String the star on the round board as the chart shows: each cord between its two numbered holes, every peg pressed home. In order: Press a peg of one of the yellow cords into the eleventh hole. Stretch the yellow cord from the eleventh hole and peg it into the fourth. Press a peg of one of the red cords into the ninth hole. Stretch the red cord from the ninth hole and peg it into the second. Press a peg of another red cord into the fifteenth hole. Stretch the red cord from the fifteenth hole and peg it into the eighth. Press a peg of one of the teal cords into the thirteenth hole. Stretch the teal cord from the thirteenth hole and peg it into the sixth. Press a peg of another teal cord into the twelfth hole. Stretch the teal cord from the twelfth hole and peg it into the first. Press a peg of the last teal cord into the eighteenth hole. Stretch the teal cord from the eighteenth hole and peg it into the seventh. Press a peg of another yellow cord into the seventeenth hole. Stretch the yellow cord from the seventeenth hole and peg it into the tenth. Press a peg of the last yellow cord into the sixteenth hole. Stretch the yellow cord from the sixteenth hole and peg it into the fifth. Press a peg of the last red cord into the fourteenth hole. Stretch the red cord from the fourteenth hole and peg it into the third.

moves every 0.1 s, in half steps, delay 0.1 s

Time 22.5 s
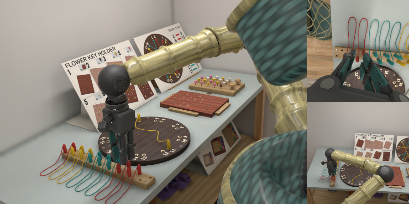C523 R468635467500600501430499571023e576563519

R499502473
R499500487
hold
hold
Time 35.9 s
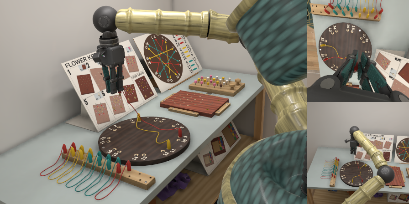C523 R457607535500600499430500571011e575564520

R471588560
R478590540
R483586522e485534512
R491566510e491530510
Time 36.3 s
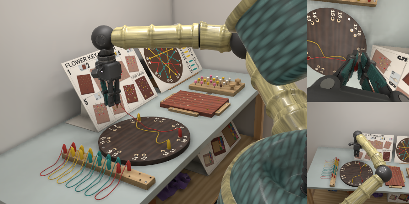C523 R452625545500600500430500571011e570571522

R496544502
R499520497500500500500
R499508497
hold
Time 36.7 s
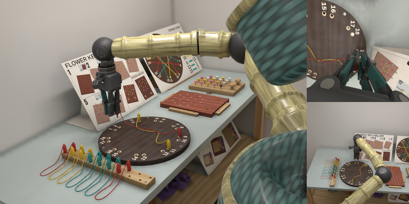C523 R452631545500600500430500571011e570573523

hold
hold
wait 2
R500514500502500497500
R501530503505500496500
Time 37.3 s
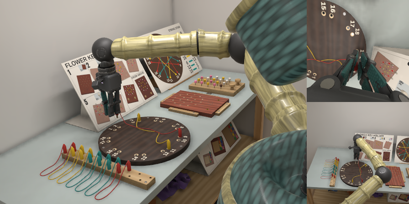C523 R451632545500600500430500571011e569573523

R499538502
R500536500501500498500
R501528498
R498522499e499514504
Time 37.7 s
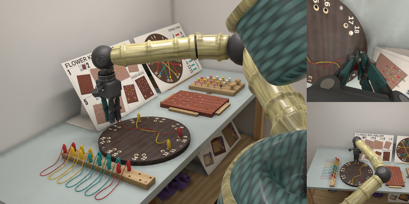C523 R451639546502600502430500571011e568575523

R500520500e499514504
R500520500e501510503
R501518498e501508503
R500522500
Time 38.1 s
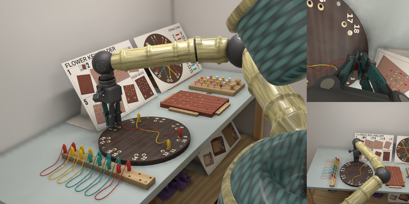C523 R451644546502600502430500571011e568577524

R500520500
R500520500
R500516500
hold
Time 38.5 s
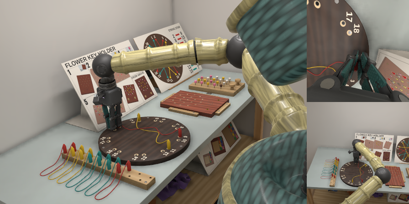C523 R451646546503600503430500571011e568577524

R500506500
R500500500
R500498500
hold
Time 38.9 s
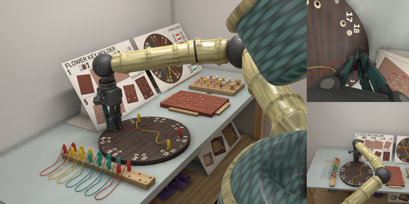C523 R451646546502600502430500571011e568577524

hold
R500498500500500500512
hold
hold
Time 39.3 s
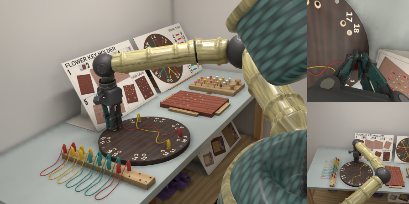C523 R452646546502600502430500571021e568577524

hold
R499486497
R499462497
R500442486e506482494
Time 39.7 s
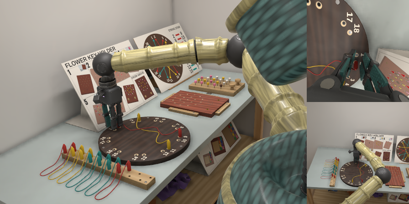C523 R452644546502600502430500571023e568577524

R501432462e512478493
R506446434e517474492
R507472411500500500500e521482495
R509494397e518490498
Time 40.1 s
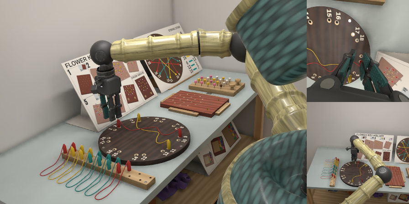C523 R453632536502600502430500571023e571572522

R510504393497500501500e516492498
R511506391e511492498
R511506391e505490496
R510506393e501488496
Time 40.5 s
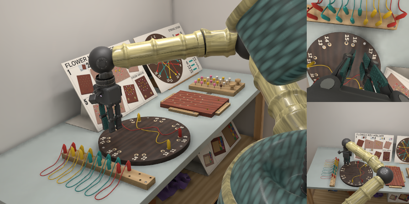C523 R455633509501600502430500571023e574569521

R510506393497500501500e496488495
R509508390e491490496
R509508390497500501500
R507506396
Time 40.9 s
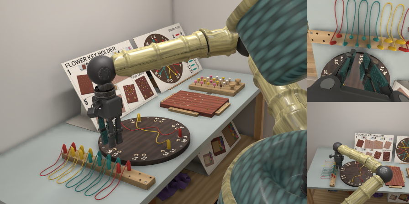C523 R458634486501600501430500571023e572566520

R509504405
R507504422e482490495
R505504446497500501500
R501504469
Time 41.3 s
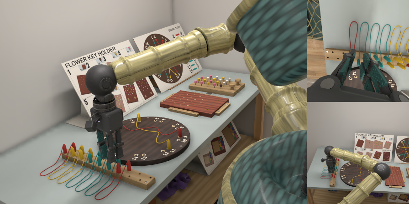C523 R459635470500600501430499571023e569563518

R500502486
hold
hold
R501500498
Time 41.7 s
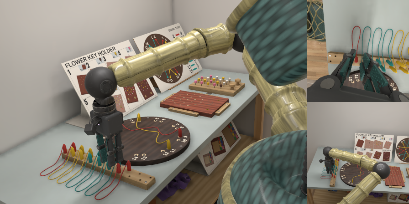C523 R460635468500600500430500571023e567562518

hold
hold
hold
R500520500
R500540500
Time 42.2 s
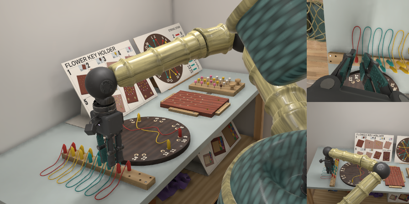C523 R460636467500600500430500571023e567563518

R498542499
R499532497e496516507
R501520498
R500512500
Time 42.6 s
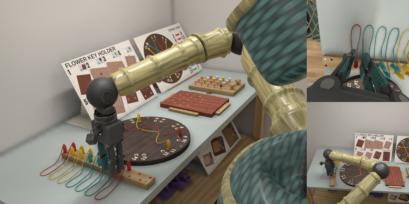C523 R460644467501600500430500571023e566566519

R500504500
R500502500502500501500
R500500500502500501477
hold
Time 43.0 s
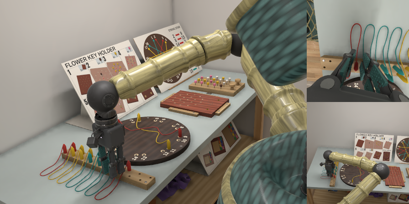C523 R460645467500600500430500571023e566566519

hold
hold
hold
hold
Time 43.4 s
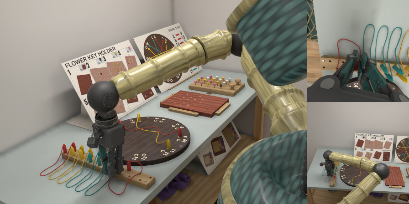C523 R460645467500600500430500571011e566566519

hold
hold
R498484499
R498466499
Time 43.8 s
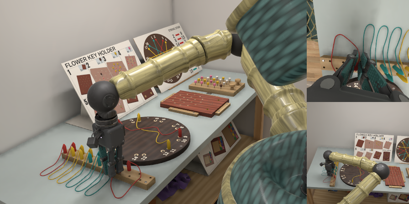C523 R460645467500600500430500571011e566565519

R501444498e511484495
R501430503
R498434532
R493450563
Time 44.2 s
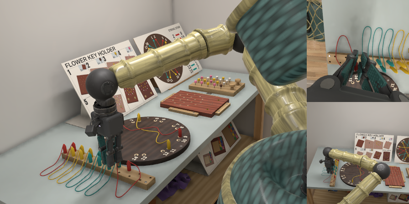C523 R460634468500600501430499571011e568562518

R491480585498500499500e523516508
R491504593e517530514
R491518588
R492518576
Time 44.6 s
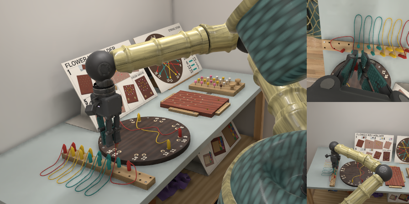C523 R457629487500600499430501571011e573566520

R495514554
R496508534
R498504518
hold
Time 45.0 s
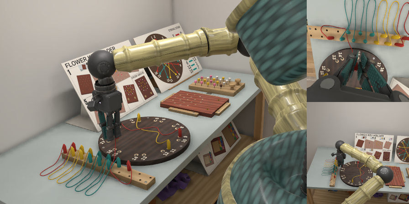C523 R456631498500600500430500571011e574567521

hold
hold
R500500500
hold
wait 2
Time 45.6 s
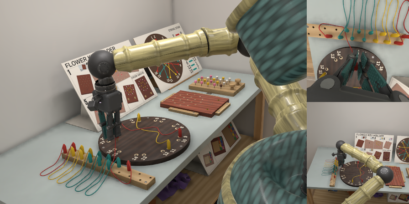C523 R456632499500600500430500571011e574567521

R500514500
R500530500
R500540500
R498540499e497520508
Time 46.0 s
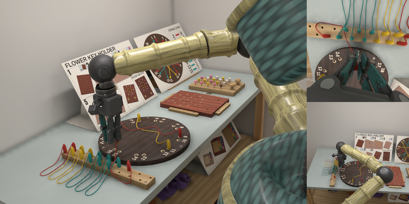C523 R456637499500600500430500571011e574569521

R498532499
R500524500
R501520498
R499518497
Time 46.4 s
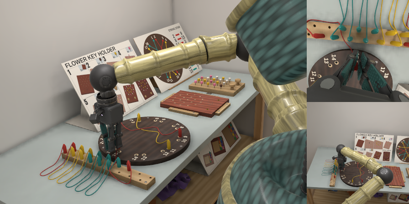C523 R456643499500600500430500571011e573571522

R498520499
R500522500
R500520500
R500522500
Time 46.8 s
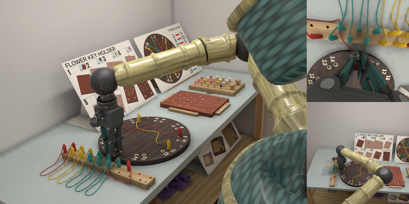C523 R456645499500600501430500571011e573572522

hold
hold
R499506502
R499500502
hold
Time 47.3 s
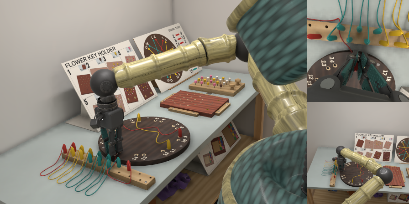C523 R456646499500600500430500571011e573572522

hold
R500500500502500501512
hold
hold
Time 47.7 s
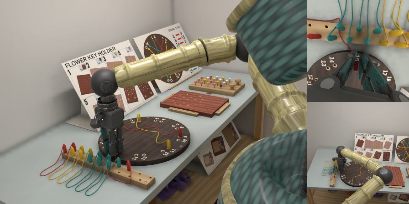C523 R456646499500600500430500571023e573572522

hold
R498484499e502502501
R498462499
R503444488
